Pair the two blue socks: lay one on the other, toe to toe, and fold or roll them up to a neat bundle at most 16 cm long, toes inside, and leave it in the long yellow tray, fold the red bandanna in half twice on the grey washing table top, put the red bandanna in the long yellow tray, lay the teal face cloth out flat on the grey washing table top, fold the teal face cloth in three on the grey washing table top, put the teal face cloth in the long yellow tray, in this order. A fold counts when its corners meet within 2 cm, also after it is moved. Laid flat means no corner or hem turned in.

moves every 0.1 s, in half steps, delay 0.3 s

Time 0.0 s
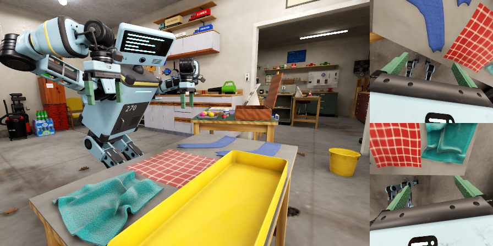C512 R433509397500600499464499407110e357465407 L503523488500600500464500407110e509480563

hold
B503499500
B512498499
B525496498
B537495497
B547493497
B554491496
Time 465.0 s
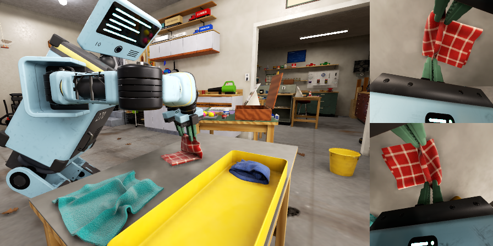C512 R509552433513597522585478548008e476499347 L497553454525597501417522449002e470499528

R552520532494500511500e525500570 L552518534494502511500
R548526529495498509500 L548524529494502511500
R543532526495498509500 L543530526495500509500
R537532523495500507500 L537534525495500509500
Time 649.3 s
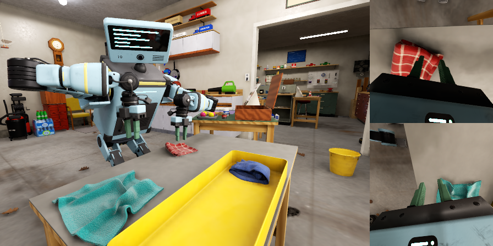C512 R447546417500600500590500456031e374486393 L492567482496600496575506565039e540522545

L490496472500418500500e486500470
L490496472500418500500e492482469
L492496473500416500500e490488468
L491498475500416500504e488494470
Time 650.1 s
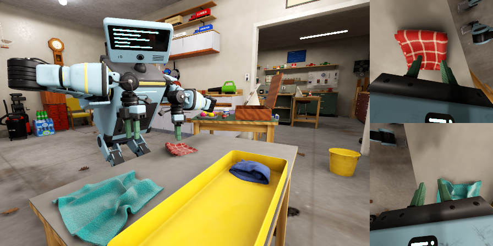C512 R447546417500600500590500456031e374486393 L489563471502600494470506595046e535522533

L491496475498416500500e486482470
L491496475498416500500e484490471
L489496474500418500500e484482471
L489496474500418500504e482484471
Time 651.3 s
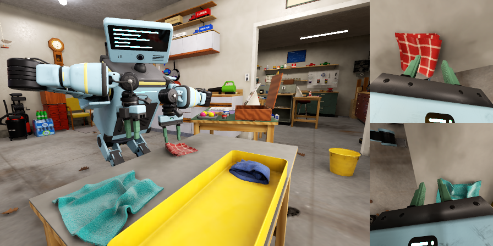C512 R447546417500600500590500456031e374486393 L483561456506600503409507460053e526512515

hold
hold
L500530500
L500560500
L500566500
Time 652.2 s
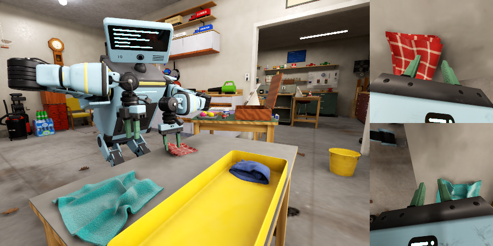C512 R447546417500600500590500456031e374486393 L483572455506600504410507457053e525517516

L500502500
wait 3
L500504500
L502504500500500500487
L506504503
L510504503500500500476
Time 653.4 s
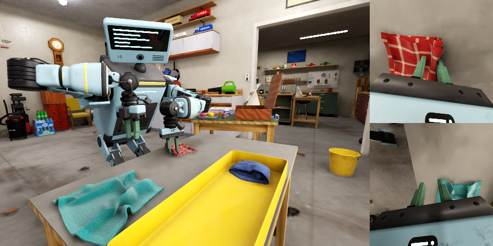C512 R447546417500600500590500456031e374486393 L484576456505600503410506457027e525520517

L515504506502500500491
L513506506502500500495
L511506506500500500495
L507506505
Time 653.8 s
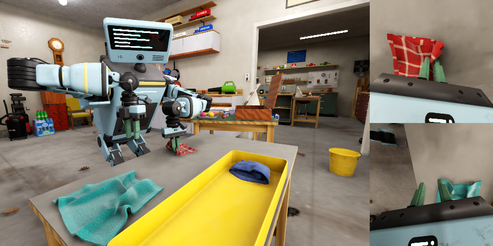C512 R447546417500600500590500456031e374486393 L487576457506600503410506457010e526520519

hold
hold
hold
L506496503500500500497
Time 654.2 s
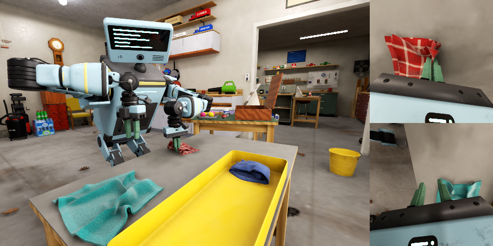C512 R447546417500600500590500456031e374486393 L489576458506600503410506457004e528520521

L509484505
L513464506499500504500
L519448509499500506504
L523440509497500506500
L523436507497502504500
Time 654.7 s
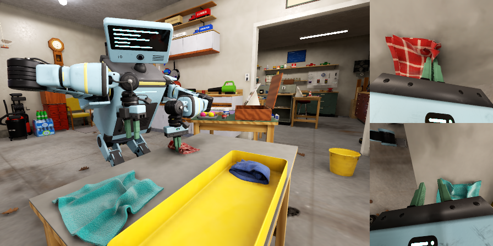C512 R447546417500600500590500456031e374486393 L490575459506600503410506457003e528519522

L526434504499510504500
L531430498499520504500e515456508
L535424493500532502500e512448504
L538422487500540500500e506446499
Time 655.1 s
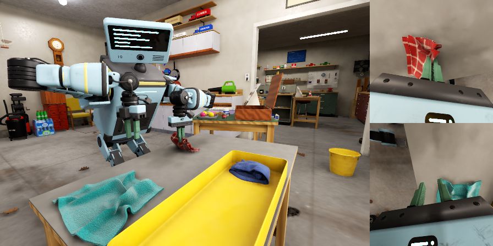C512 R447546417500600500590500456031e374486393 L494562460502600501409502458003e533514525

L539424483500546500500e506434501
L541430480500550498500e502434498
L546444476499558494500e497452494
L549460470497568492500e495470493
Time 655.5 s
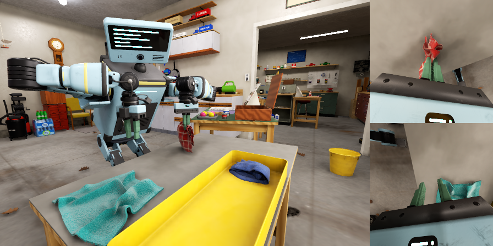C512 R447545417500600500590500456031e374486393 L502546459500600500402500478003e535504527

L551472465495576491500e495478493
L554480461493580489500e495484493
L554486461493582489500e497490495
L556488461491582489500e500492502
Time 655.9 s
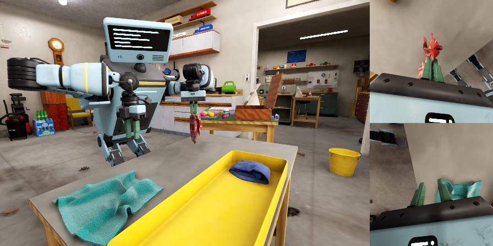C512 R447546417500600500590500456031e374486393 L512534454503600499402503522003e535493526

L558492464487582490500e505498507
L563494466483582492500e512506518
L565502471480582495500e514526518
L566504473478580495500e513528520
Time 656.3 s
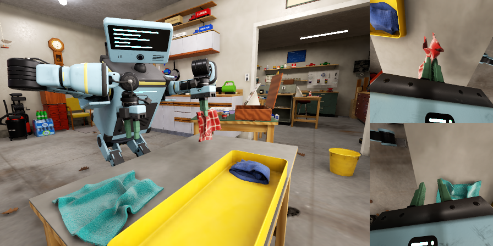C512 R447546417500600500590500456031e374486393 L523530446507599491432512573003e534490525

L564506475478578495500e508522513
L558504478480570497500e502516502
L543502482484554498500e498508498
L528504490490536497500
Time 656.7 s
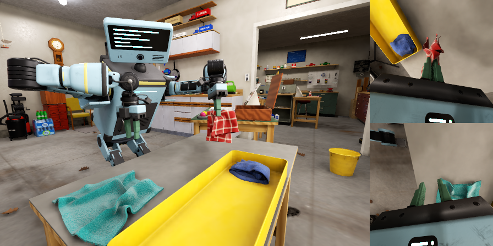C512 R447546417500600500590500456031e374486393 L538530439501597474486526596003e537494528

L513500494494518497500
hold
hold
hold
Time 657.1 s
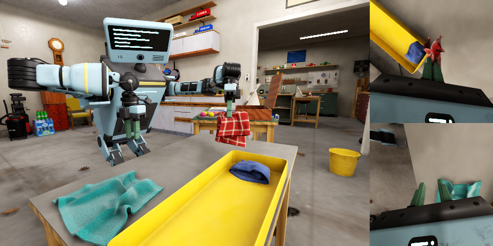C512 R447546417500600500590500456031e374486393 L547531436490593465525536590003e536496528

hold
hold
hold
hold
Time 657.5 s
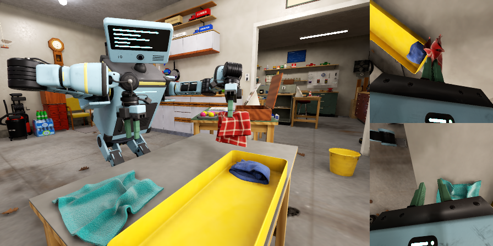C512 R447546417500600500590500456031e374486393 L548531435489593465528537589003e536496528

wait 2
L500500500500502500500
hold
B504497497
B512492489
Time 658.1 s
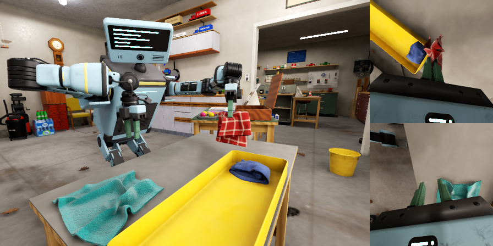C512 R447546417500600500590500456031e374486393 L548531435489593465528537589003e536496528

R501502496 B523485480
B533478471
B542472464
B547468458
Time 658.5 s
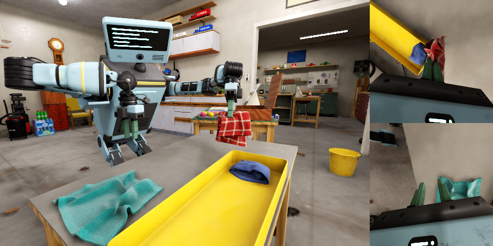C512 R445545413500600500589500454031e373486391 L546530429488593464530537588003e537496524

B551465454
B552464453
B551465455
B547467458
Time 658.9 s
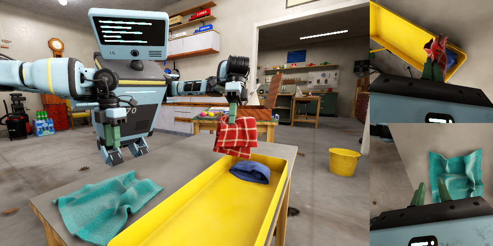C512 R436545387500600500583500444031e362486375 L539531392484593466540537584003e539496490

B542472463
B534477470
B525484478
B514491487
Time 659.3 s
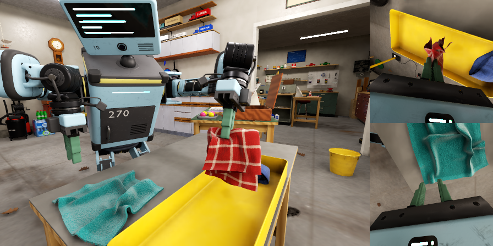C512 R421546358500600500574500433031e346486357 L523531349480593469551537578003e537496446

hold
hold
hold
hold
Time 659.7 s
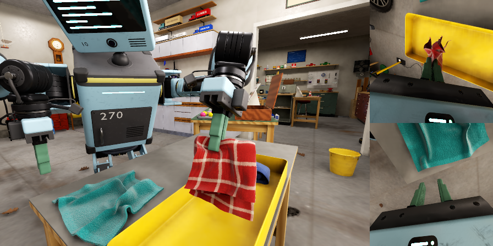C512 R414546347500600501570500429031e337486348 L515531331478593471555536575003e534496423

hold
hold
hold
hold
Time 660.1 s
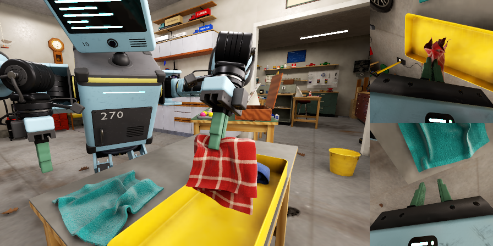C512 R414546348500600500571500429031e337486348 L516531333478593470555537575003e534496424

hold
hold
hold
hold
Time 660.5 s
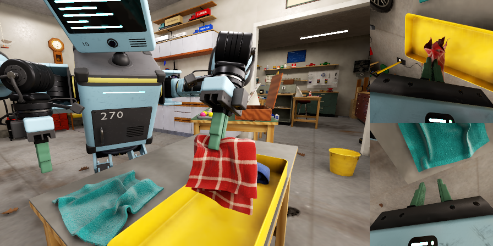C512 R414546348500600500571500429031e337486348 L516531332478593470555537575003e534496424

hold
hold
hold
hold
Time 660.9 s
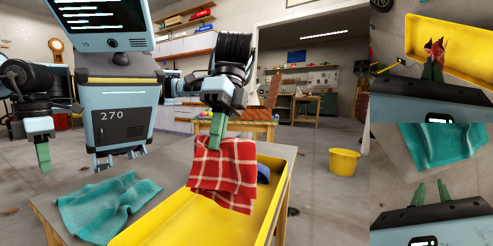C512 R414546348500600500571500429031e337486348 L515531332478593470555537575003e534496424

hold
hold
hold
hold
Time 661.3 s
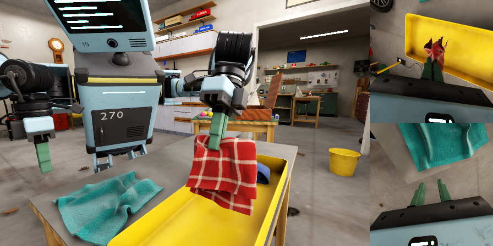C512 R414546348500600500571500429031e337486348 L515531332478593470555537575003e534496424

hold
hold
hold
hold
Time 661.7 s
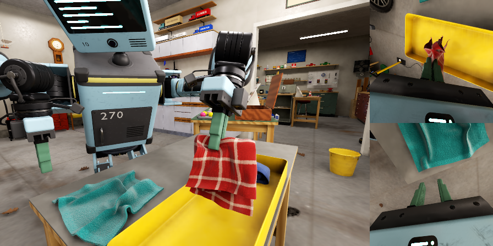C512 R414546348500600500571500429031e337486348 L515531332478593470555537575003e534496424

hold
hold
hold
L498500500500500500490
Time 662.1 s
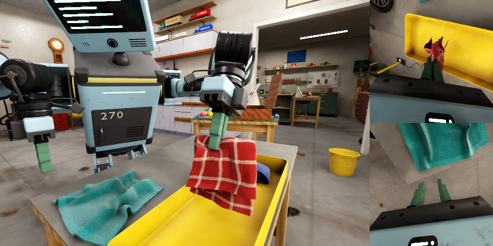C512 R414546348500600500571500429031e337486348 L515531332478593470555537575003e534496424

L493504493498500502500
L486510486
L475518476495500503500
L464524471491500505500
L468532471491500507500
